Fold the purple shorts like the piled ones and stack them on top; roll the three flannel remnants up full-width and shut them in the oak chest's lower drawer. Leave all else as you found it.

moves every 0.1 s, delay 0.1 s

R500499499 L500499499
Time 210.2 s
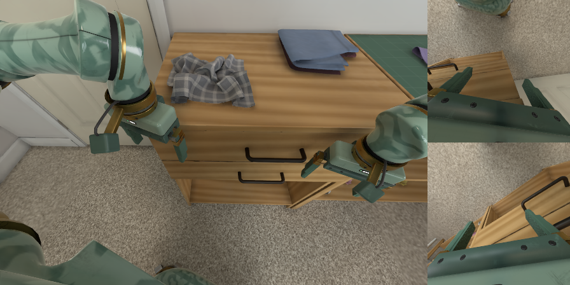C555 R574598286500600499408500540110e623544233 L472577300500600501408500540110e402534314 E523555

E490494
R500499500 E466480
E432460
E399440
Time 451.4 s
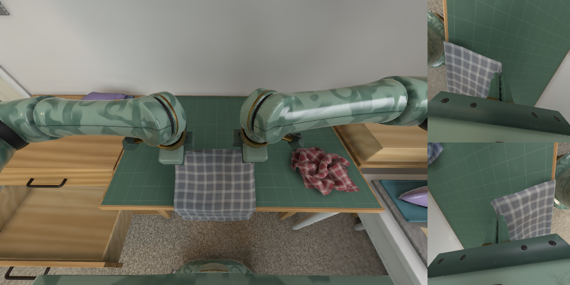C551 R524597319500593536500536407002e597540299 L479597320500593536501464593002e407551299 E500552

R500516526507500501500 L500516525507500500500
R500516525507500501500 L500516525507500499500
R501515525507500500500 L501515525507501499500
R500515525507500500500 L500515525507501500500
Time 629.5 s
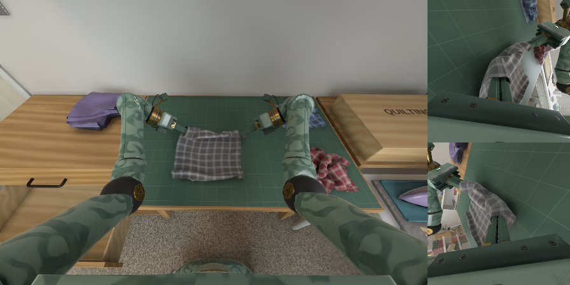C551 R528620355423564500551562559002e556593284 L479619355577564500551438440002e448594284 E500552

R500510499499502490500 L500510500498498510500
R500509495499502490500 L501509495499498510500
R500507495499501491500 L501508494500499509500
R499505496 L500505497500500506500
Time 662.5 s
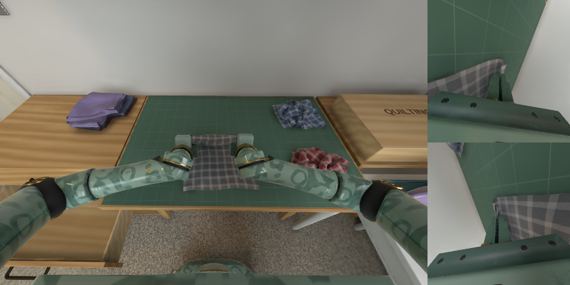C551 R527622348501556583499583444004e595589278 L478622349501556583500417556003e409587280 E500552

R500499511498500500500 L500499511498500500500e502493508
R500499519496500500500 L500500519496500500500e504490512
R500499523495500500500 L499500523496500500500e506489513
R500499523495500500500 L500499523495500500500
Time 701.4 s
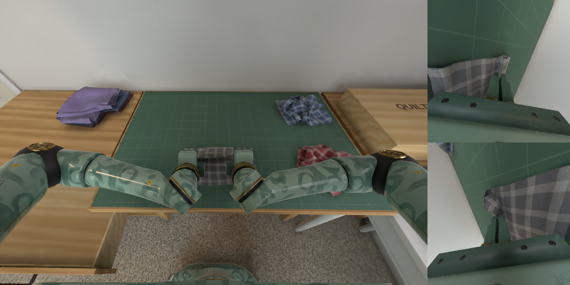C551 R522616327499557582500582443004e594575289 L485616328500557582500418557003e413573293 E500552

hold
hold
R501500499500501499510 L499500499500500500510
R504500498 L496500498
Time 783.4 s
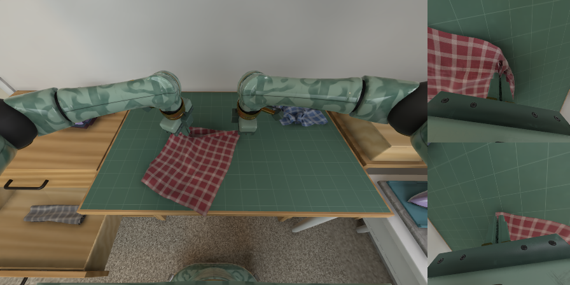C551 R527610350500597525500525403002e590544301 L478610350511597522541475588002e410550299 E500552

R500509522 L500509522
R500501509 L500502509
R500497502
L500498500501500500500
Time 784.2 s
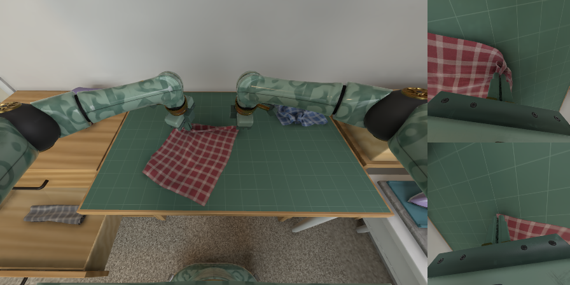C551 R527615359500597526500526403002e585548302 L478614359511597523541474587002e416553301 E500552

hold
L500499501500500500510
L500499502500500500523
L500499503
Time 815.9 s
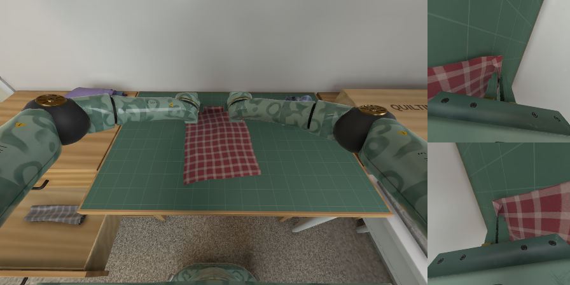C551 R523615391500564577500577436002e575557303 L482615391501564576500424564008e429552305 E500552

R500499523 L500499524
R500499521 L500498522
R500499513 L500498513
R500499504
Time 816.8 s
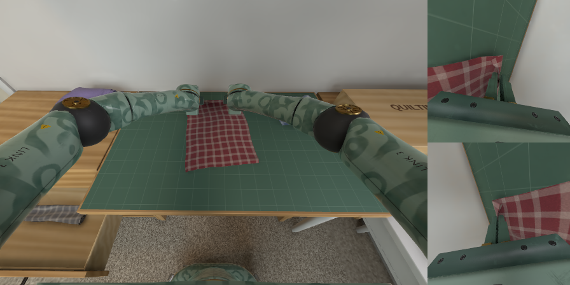C551 R523615401500564577500577436002e565557304 L481615401501565576500424565008e439554305 E500552

hold
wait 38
R500499497501500500500 L500500494501500501500
R500499494502500500500 L500501489502500500500
R500500492503500500500 L500501487503500500500e488497500
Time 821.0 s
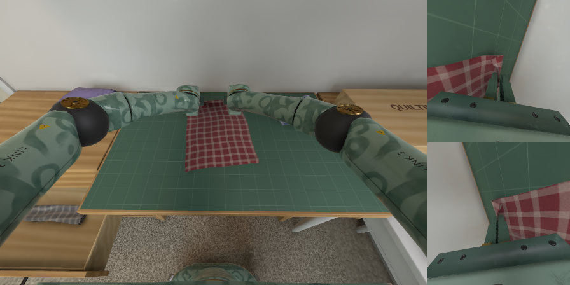C551 R522615400500564577500577436002e566557304 L482615399500564577501423564008e438554305 E500552

R500501492503500500500 L500501487
R500502492503500500500 L500501488502500500500
R501503492 L499502488502499500500
R500504492502500500500 L500504487503500500500
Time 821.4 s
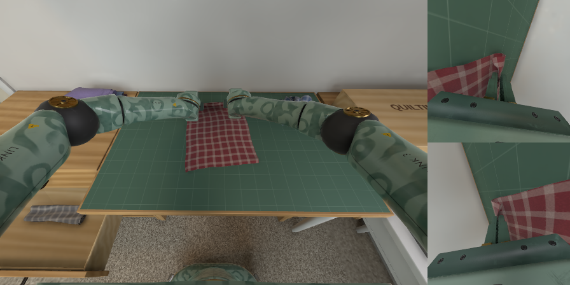C551 R522616397500561580500580439002e570558303 L482615394500561579500421561008e433553305 E500552

R500503492503500500500 L500504487
R500502495 L500502492501500500500
hold
L500500499
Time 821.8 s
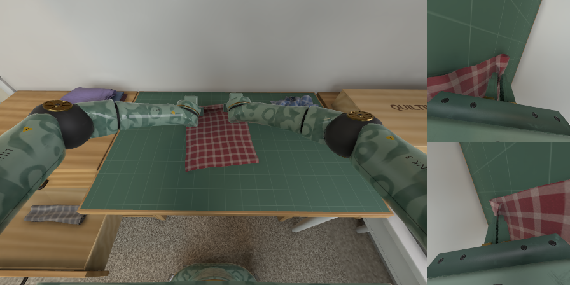C551 R522617394500558581500581442002e572560302 L481617391500559581500419559008e430555304 E500552

hold
R500499499
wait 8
R500500496 L500500497
R500500493500500500511e505497500 L500500496500500500505
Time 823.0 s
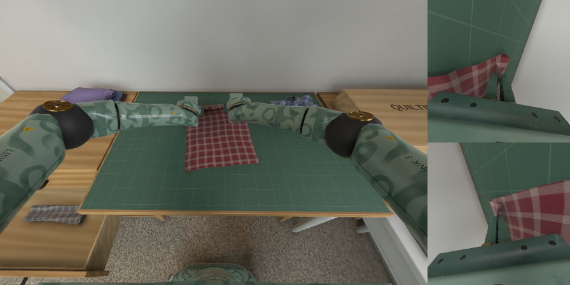C551 R522617394500558581500581442002e572560302 L481617390500559581500419559008e430555304 E500552

R500500494 L500500496
R500499496 L500500497
R500497495499500500500 L500499495499500500500
R500495492498500500500 L500497491497500500500
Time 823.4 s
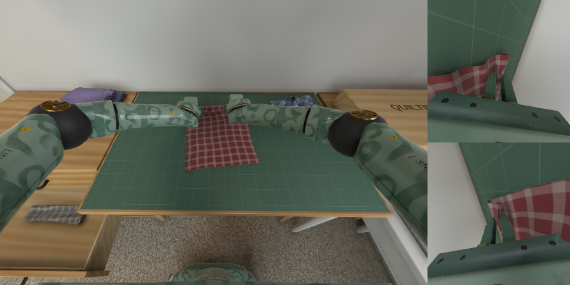C551 R522617392500558581500581442013e574559302 L481616389500558581500419558012e429555304 E500552

R500493490497500500500 L500494488497500500500
R500492490497500500503 L500492490497500500503
R500492494494500500500 L500492494494500500500
R500492497491500500503 L500492498491500500505
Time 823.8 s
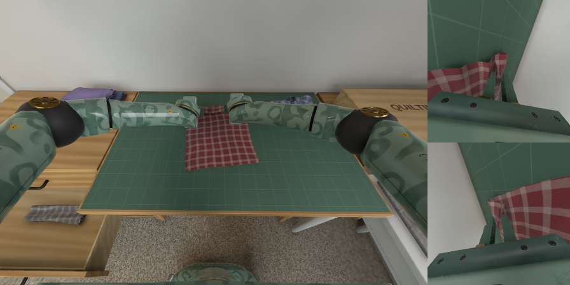C551 R523615388500562578500578438016e577558302 L481614385500562578500422562016e426553304 E500552

R499491499489500500500 L500491500489500500500
R500491499489500500503 L500490500489500500503
R500490499489500500500 L500490499489500500500
R500491498488500500505 L500491498489500500505
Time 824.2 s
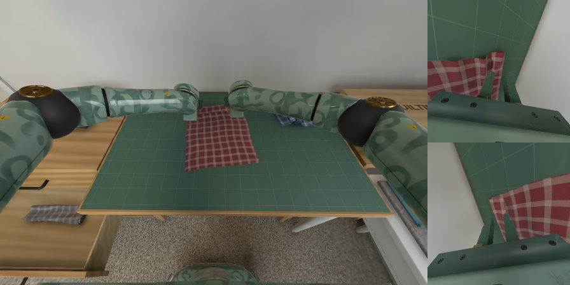C551 R523611388500573568500568427022e576553304 L481611385500573568500432573022e427548305 E500552

R498494493488500500500 L502494493488500500500
R497496487488500501506 L502495488487500500506
R497498484487500500500 L502497485487500500500
R498497484487500500505 L503497485488500500505
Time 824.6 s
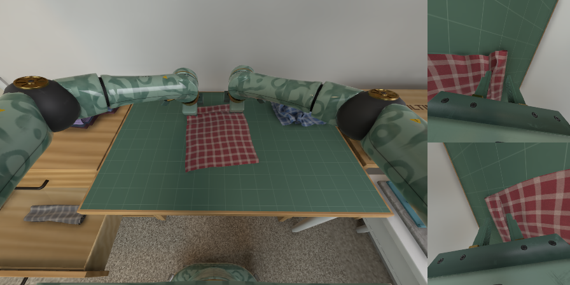C551 R522609384500584554500554416033e574550305 L482608382500584554500446584033e429544306 E500552

R497497484487500500500 L503498485488500500500
R498497485488500500500 L502497486488500501500e507493501
R498498490492500500500 L501498491492500500500e505494501
hold
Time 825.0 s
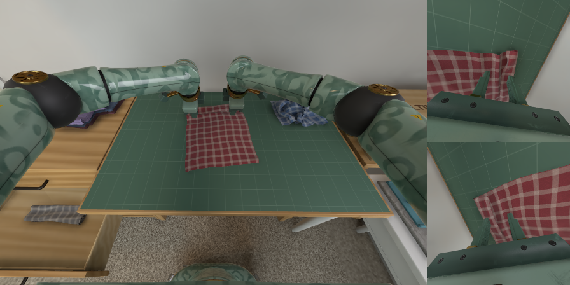C551 R521608379500592539500539408038e571548305 L483608376500592539501461592038e431542306 E500552

L500500499
hold
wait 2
R500499499 L500500499
L500500498500499501500
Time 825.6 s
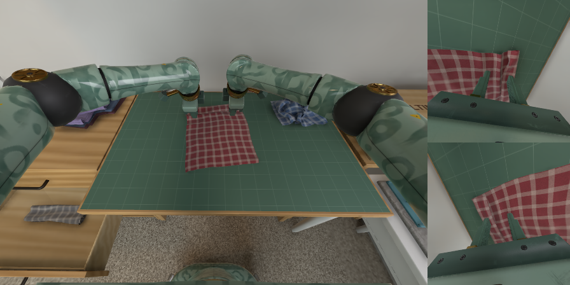C551 R521608378500593537500537407038e571547305 L483608376501593538501462593038e431541306 E500552

hold
L500499499500500500500
hold
hold
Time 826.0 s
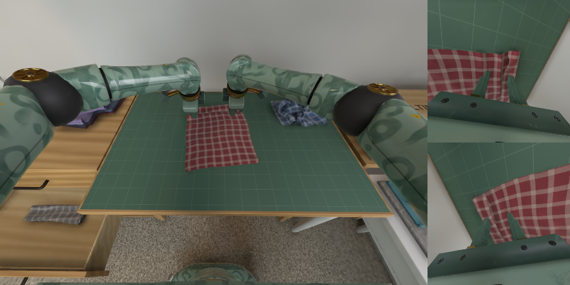C551 R521608378500593537500537407038e571547305 L483608375500593538500462593038e431541306 E500552

hold
B503500501
B506500502
B509499502
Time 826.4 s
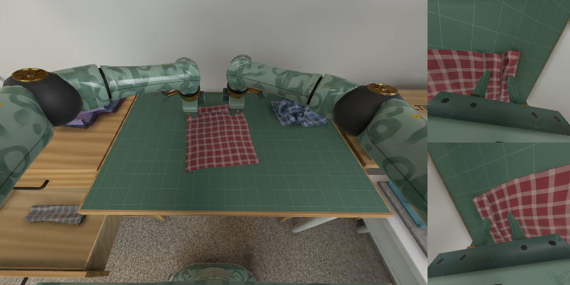C551 R521608378500593538500538407038e571547305 L483608376500593538500462593038e431541307 E500552

B511499502
B513499503
B515499504
B517499504
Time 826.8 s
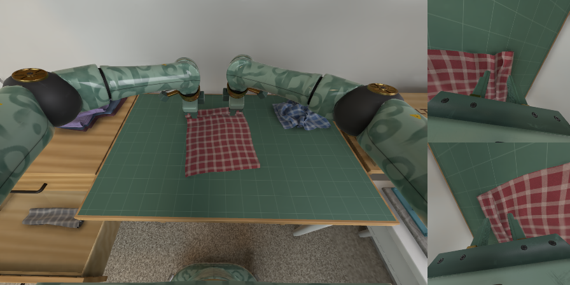C551 R521608378500593537500537407038e571547305 L483608376500593538500462593038e431541306 E500552

L500499500 B519499505
B520498505
B520498505
B519499504
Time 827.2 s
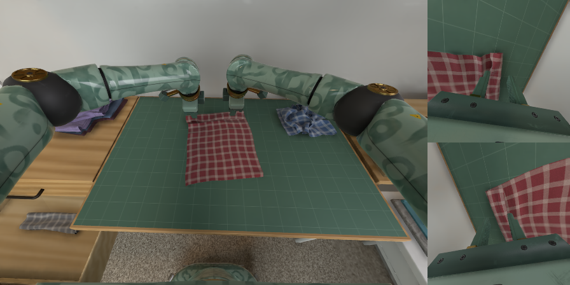C551 R521608378500593537500537407038e571547304 L483608376500593537500463593038e431541305 E500552

B518499504
B517499504
B515499504
B514499503
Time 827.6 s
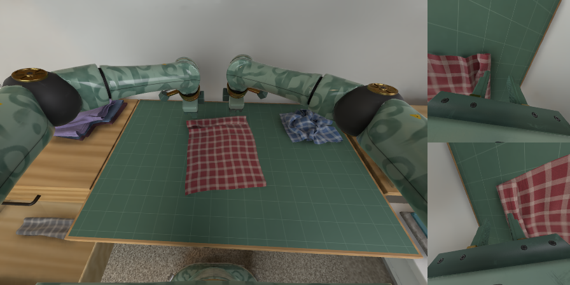C551 R521608378500593537500537407038e571547304 L483608376500593537500463593038e431541306 E500552

B512499503
B509499502
B506499502
hold
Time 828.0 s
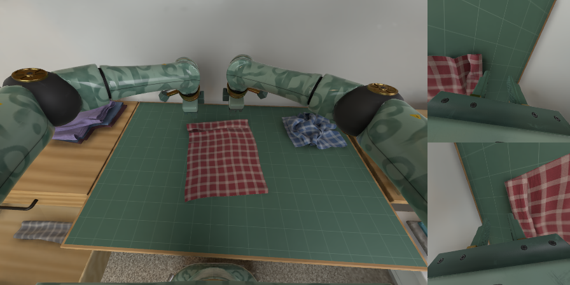C551 R521608378500593537500537407038e571547305 L483608375500593537500463593038e431541306 E500552

hold
hold
R503501493493499500500 L503501493493498500500
R507503488486497499500 L507503488486497500500
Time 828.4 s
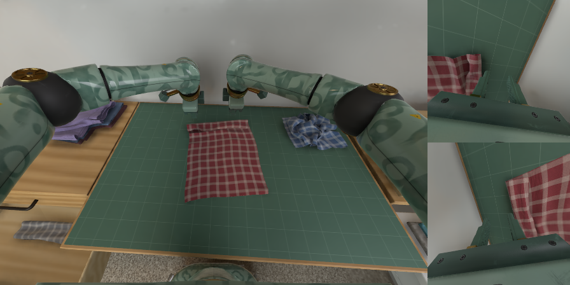C551 R521608378500593537500537407038e571547305 L483608375500593537500463593038e431541307 E500552

R508503485483496499500 L510503485483497499500
R508503485482496499500 L510503485483497499500
R508503485482497500500 L509503485482496500500
R507502485484497500500 L509502485483497500500
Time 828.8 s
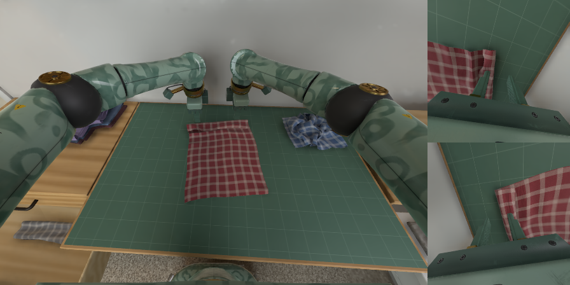C551 R524610372500599512505512401038e567547306 L487609369500599513495487599038e440543307 E500552

R505501490490498500500 L506501490490498500500
hold
R500499499 L499499499
L499499499500500500500
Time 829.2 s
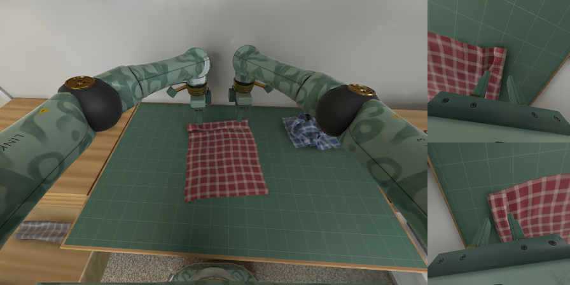C551 R526611369499600500508500400038e562548306 L489610366500600500493500600038e449545306 E500552

L500499500
hold
hold
R499507502500500500497 L501507498500500500497
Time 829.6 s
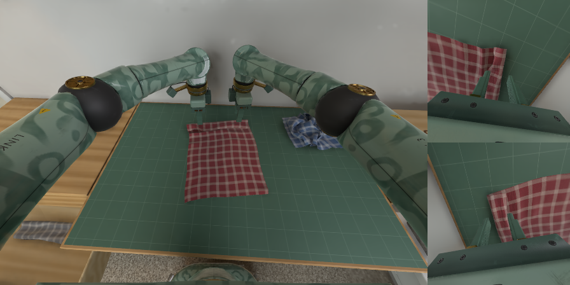C551 R526611369499600500507500400038e562548306 L489610366500600500493500600038e449545306 E500552

R498514504500500500497 L502514498500500500497
R498516503 L501516498
R499514501 L500515499
R500514499 L500513499
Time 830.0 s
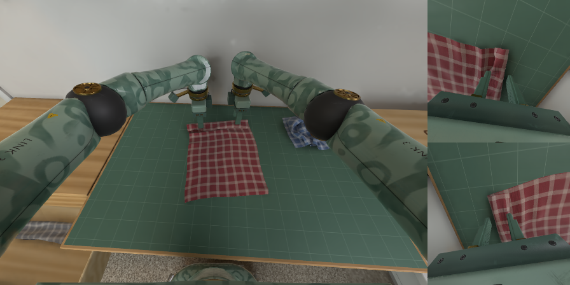C551 R526616370499600500507500400035e557550305 L489615365500600500493500600035e450547306 E500552

R500513499 L500513499
R500508499 L500508500
hold
hold
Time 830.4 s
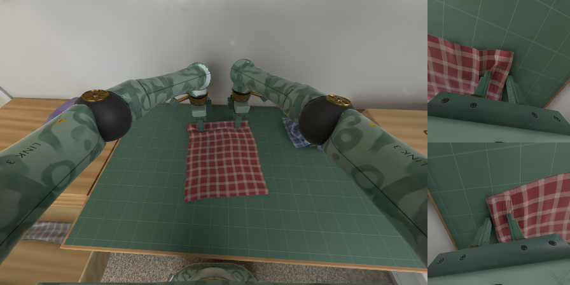C551 R526620370499600500507500400035e555553305 L489620366500600500493500600035e452550305 E500552

R500500500
hold
hold
R500499500500500499493 L500500500500500500493
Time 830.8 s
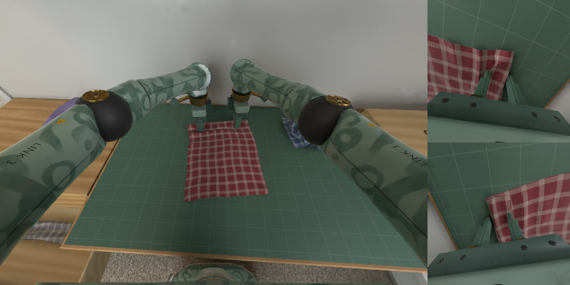C551 R526620370499600500507500400035e555553305 L489620366500600500493500600035e452550305 E500552

hold
R500499500500500500500
hold
hold
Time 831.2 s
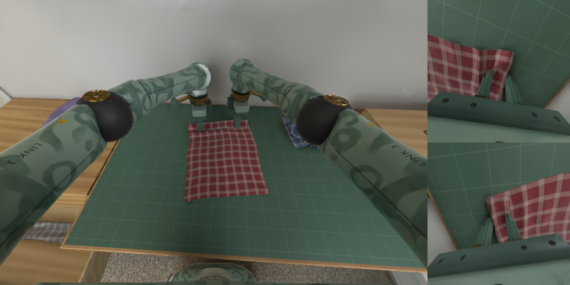C551 R526620370500600500507500400028e554553305 L489620366500600499493501600028e452550305 E500552

R500500499500500500492 L500500499501500500490
L500500499501500500490
L500500500
hold
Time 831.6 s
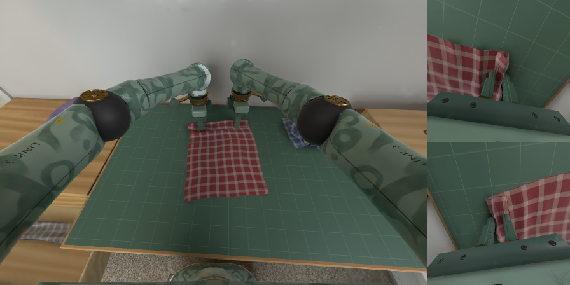C551 R526620370500600500507500400020e555553305 L489620365500600500493500600018e451550306 E500552

hold
R500499500500500500490 L500500500500500500491
R500499500500500500490 L500500500500500500491
hold
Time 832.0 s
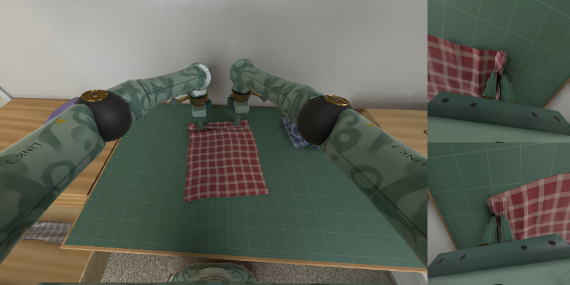C551 R526620370500600500507500400010e554553305 L489620366500600500493500600011e451550305 E500552

hold
R500500500500500500495 L500500499500500500495
R500500500500500500495 L500500499500500500495
hold
hold
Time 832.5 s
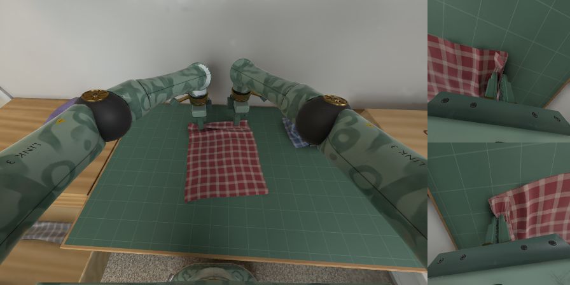C551 R526620370500600500507500400002e554552305 L489620366500600500493500600008e451550306 E500552

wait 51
R499500500
hold
hold
hold
